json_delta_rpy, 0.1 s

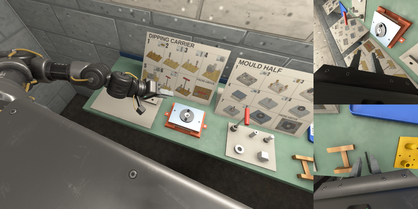R 515 -607 57, 20 7 -98, 33 -94 0, 25. L 463 141 216, 51 -67 -54, 3 64 -77, 29. Base. Head 25 58. Camera 113 29 731, 48 22 -85, 42 -91 0

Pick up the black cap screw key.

{}
